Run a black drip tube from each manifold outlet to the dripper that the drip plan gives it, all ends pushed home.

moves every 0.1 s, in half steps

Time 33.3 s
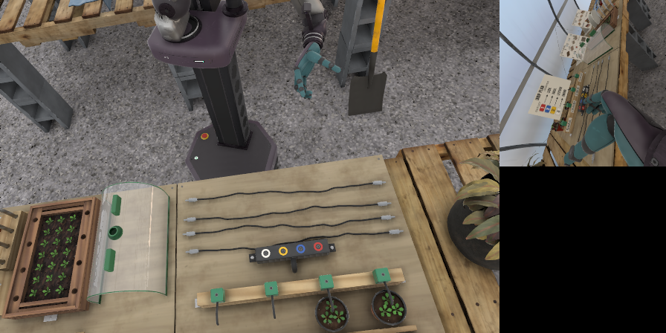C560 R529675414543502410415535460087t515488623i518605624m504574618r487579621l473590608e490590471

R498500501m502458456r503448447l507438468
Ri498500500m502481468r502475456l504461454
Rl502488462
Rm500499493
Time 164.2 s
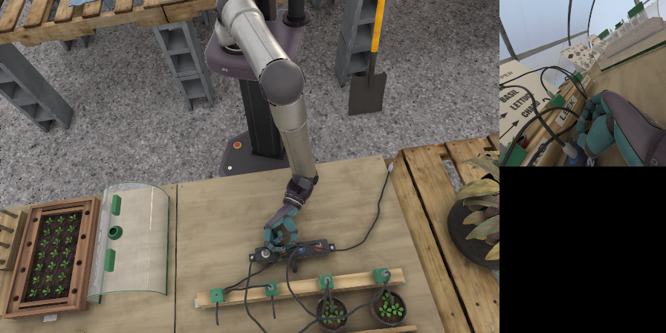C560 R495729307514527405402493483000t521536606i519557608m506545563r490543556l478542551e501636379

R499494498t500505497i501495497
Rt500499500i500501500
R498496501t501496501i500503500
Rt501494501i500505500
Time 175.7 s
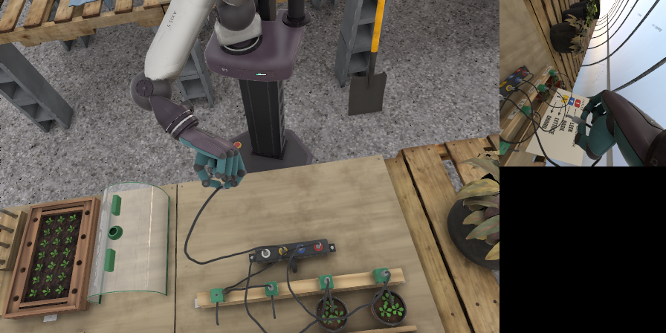C560 R466645316502565424600492496001t518534607i519555609m507545563r490543555l478542550e484568419

R408544397470492504500t502511494i502490494
R421558396470492504500t502513492i503488492
R438574395471492503500t502515491i501486490
R453588397471494503500t502517490i499484489
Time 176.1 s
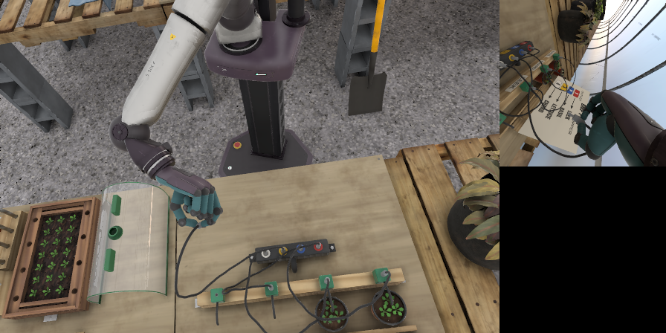C560 R454653299505552415600493502001t518534607i519555609m507545563r490543555l478542550e476581400

R470600403471494503500t502518489i503483488
R484612410471494503500t502519488e458618413
R495622421470492504500e463624422
R500632433470492504500
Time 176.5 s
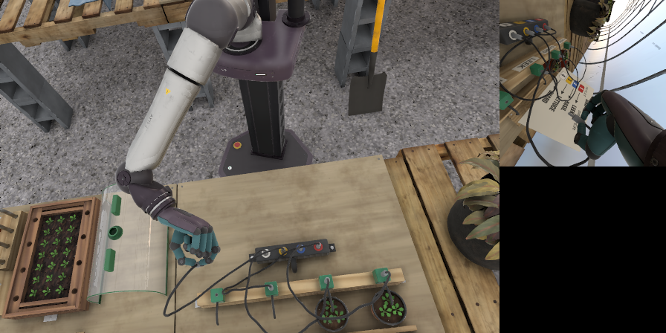C560 R452668286507541409600495506001t518534607i519555609m507545563r490543555l478542550e469599386

R503638446471492503500
R503640459471494503500
R503632475476494502500
R501618486480496504500
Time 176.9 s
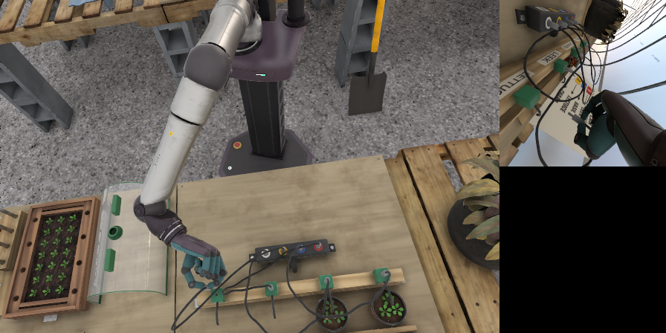C560 R452691277511526404599498511000t518534607i519555609m507545563r490543555l478542550e463619378

R502594496486496501500
R500572500490498500500t502515491i503486491
R500544503t501510494i501490494m500501499
Rt501509495i502491495
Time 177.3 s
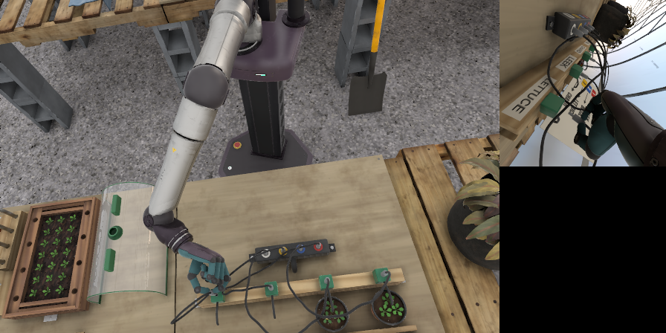C560 R452702276512521403599499512001t518534607i518555609m507545562r490543555l478542550e459630375

R501508502
hold
hold
hold
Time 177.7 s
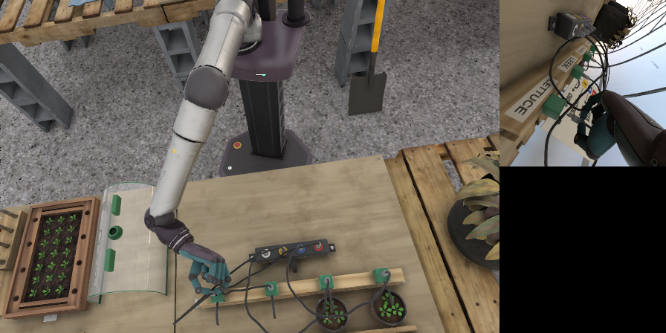C560 R452703276512521403599500512001t518534607i521555609m507546562r490543555l478542550e459632375

hold
hold
hold
R498500504496500498500
R499504506491500495500
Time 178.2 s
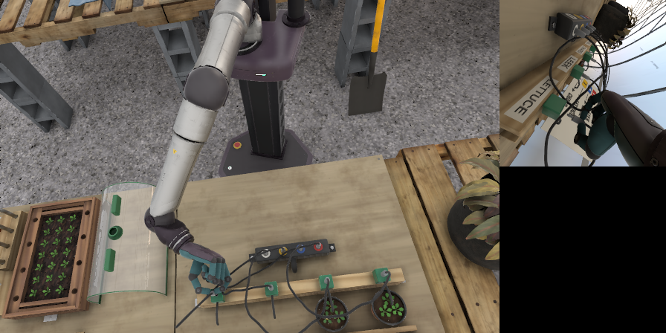C560 R452703276512520403599499512001t518534607i521555609m507546562r490543555l478542550e459632375

R498506507487500493500
R499508506484500490500
R498506507485500491500
R499506506487500493500
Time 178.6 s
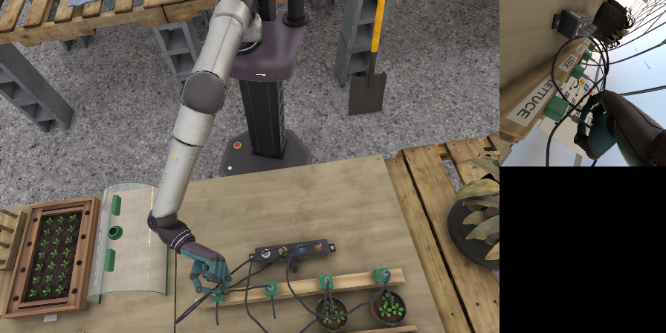C560 R452704277513512402599496512001t518534607i521555609m507546562r490543555l478542550e457635375

R499508506491500495500
R500512503
R500516503
R500516503
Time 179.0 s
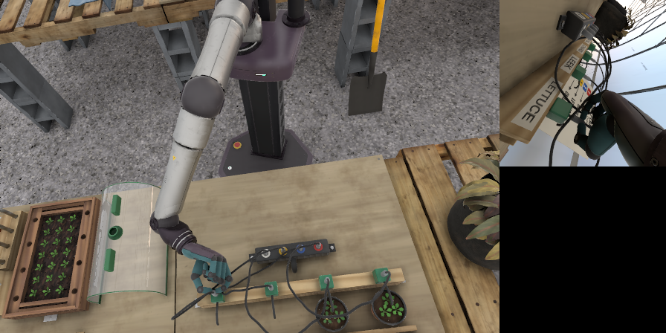C560 R452706277513509401599494513001t518534607i521555609m507546562r490543555l478542550e456638375

Rt500510496i500490494m500499501
hold
Rt501512494i501488492
Rt502514493i502486491
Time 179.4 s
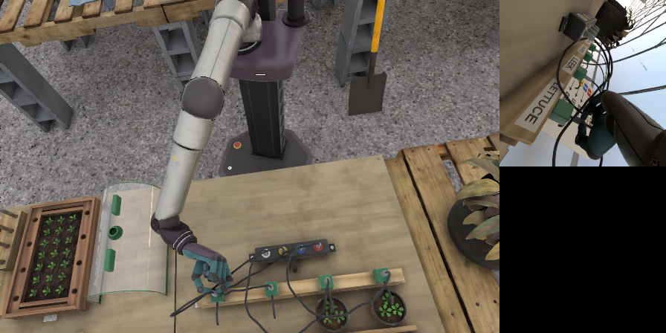C560 R452707277513508401599494513001t517534607i519555609m507545563r490543555l478542550e455639375

R498502501t503515491i503484489
Rt503517490i504483488
Rt503519489i504481487
Rt503520488i504481486
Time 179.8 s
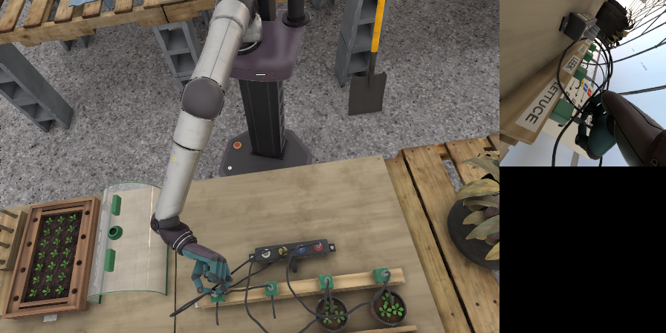C560 R452707277513508401599494513001t517534607i519555609m507545563r490543555l478542550e455640375

hold
hold
R495510504i504480485
R493518503
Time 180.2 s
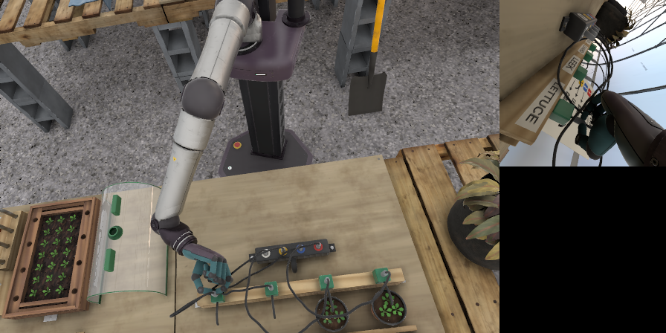C560 R452707277513508401599494513000t517534607i519555609m507545563r490543555l478542550e455640375

R491526502
R492530499
R493534501
R494534502
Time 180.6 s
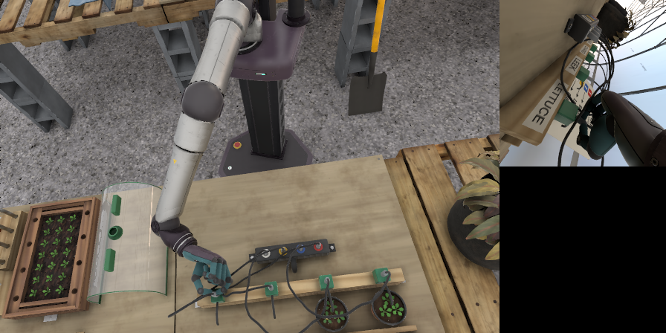C560 R452709276513507401599494513000t514535606i519556610m507545563r490543555l478542550e454643375

R493534508
R493530511
hold
R492522506
hold
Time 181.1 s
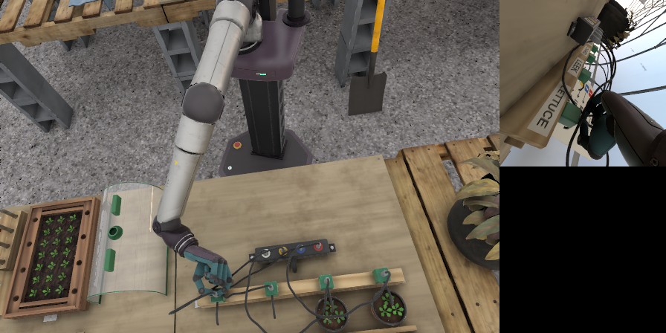C560 R452711277513507401599494513000t513536606i519556610m507545563r490543555l478542550e454645375

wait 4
R491520505
hold
hold
R495512507
R498504507
R498498507
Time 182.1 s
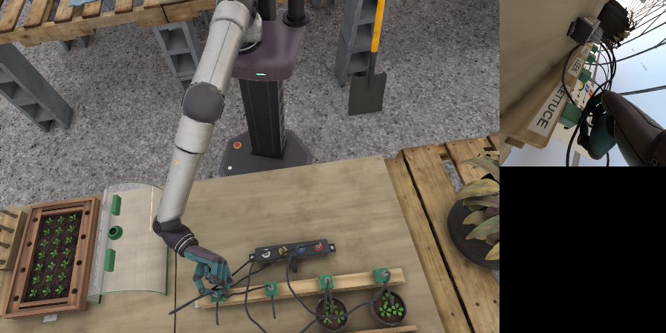C560 R452711277513508401599494513000t513536606i519555610m507545563r490543555l478542550e454644375

R499494506t507519488r500500501
Rt506514492i503485489m500500502r500499502l500499501
Rt504503497i500498495m500499506r500499503l501499503
Rt503495501i499508498m500497509r500498508l501498508
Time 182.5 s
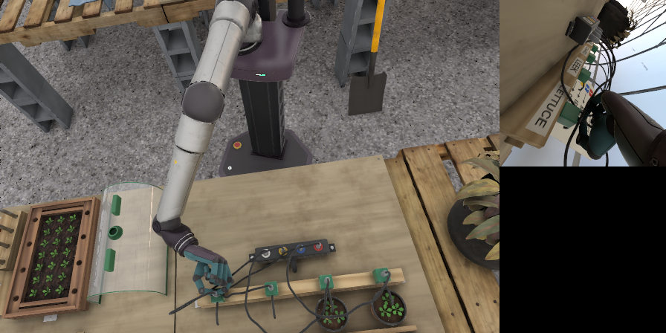C560 R452711277513509401599494512000t515535606i519556609m507544565r490542557l478541552e455643375

Rt503494501i499509498m500499508r500498505l501498505
R499498506t502493502i499509499r500499503l500499503
Rt500497500i499504500m500501503r500500502l500500502
Rt500500499i500500501r500500502
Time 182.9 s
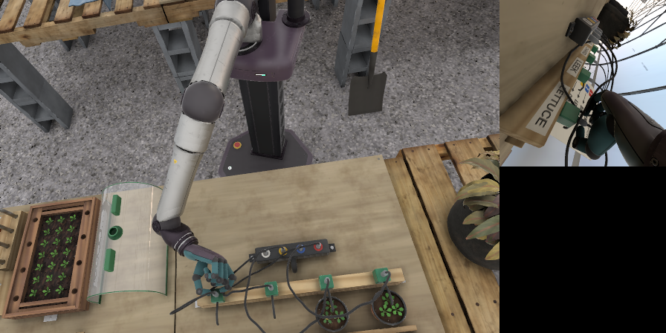C560 R452711277513509401599494512011t518529607i517565607m507543573r490541563l478539558e455642375

Ri500499501r500500502
Rr500500502l500500501
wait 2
R496494521t500497500i500502500r500499501l501500501
R495488538
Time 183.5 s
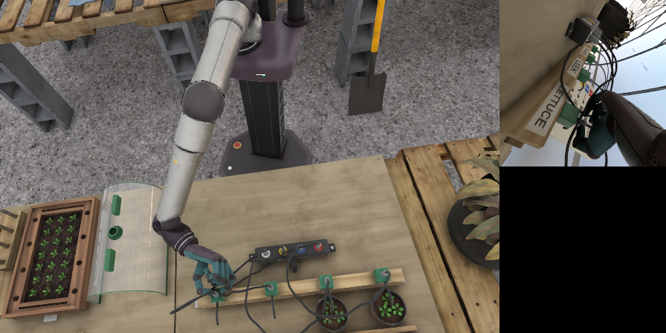C560 R452710278513509401599494513010t518529606i518565608m507543574r490541566l478539559e455642375

R491476556
R489462566t499494500i499506499
R483452578504500499500t497486505i497516506
R476446589508500501500t496482511i498515509
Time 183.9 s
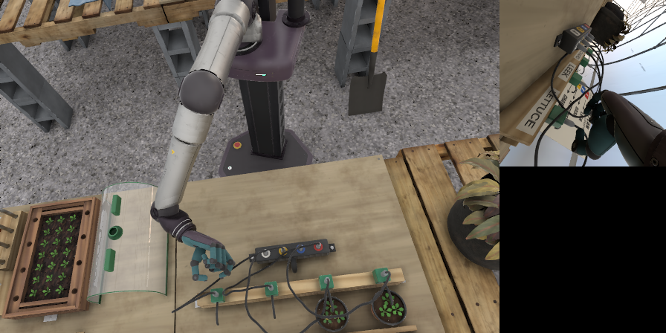C560 R451707285513509401599494512017t517525606i517569608m507543574r490540566l479539560e456633376

R468444600514500501500
R464444611517500502500i500506505
R465442619518500503500t499498502
R471442624520498502500
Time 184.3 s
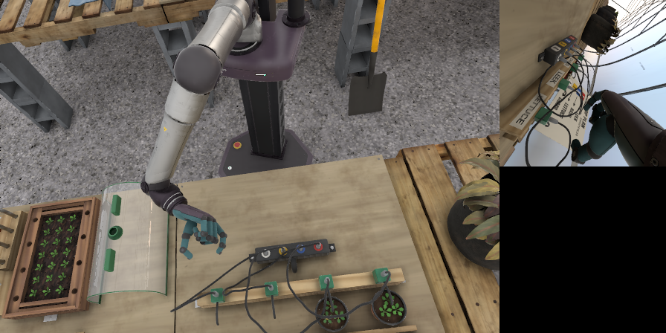C560 R446698303512517402599494511041t514508617i515585618m507543574r490540566l479539560e457618379

R484444626523498502500t501500500
R497446626525500503500
R511448628525500503500e541412538
R521452627527500504500
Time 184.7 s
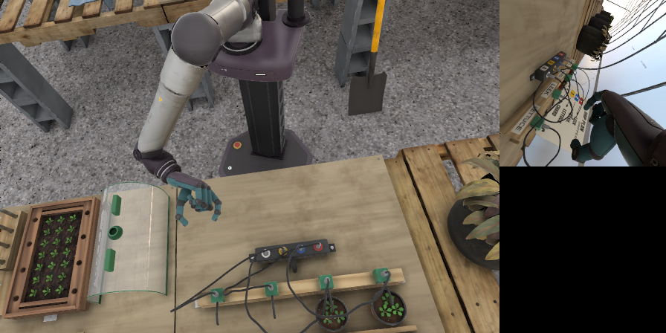C560 R444690322512529405599495511041t515508617i515585619m507543574r490540566l479539560e461603384

R531456624525500503500
R532458616525500503500
R528466595521500501500
R521474573517500502500
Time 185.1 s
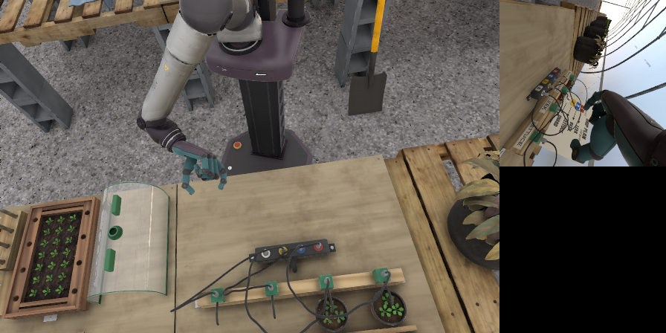C560 R449684340511541409599495510041t515508617i515585619m507543574r490540566l479539560e468591392

R512484547
hold
R502496512
hold
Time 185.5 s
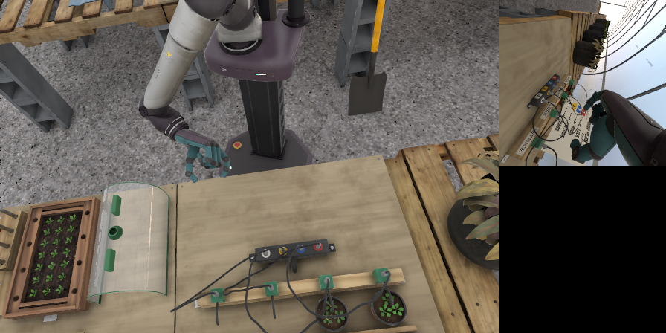C560 R451682346511545411599495509041t515508617i515585619m507543574r490540566l479539560e470587395

hold
hold
hold
hold
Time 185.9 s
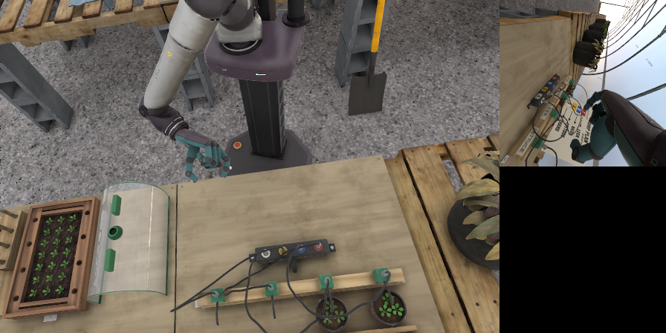C560 R451682346511545411599495509041t515508617i515585619m507543574r490540566l479539560e470587395

hold
hold
hold
hold
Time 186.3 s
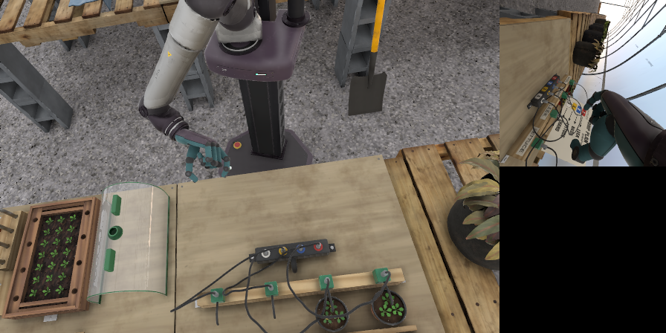C560 R451682346511545411599495509041t515508617i515585619m507543574r490540566l479539560e470587395

done
